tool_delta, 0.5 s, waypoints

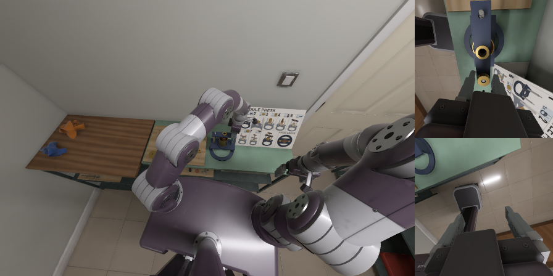R 357 603 171, 0 100 0, 97 0 -23, 94. L 162 706 464, -1 100 0, 29 0 96, 38. Camera 934, 0 85 52, 100 0 0

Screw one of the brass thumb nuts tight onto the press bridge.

R500499500500500500500 L499501499500499398500
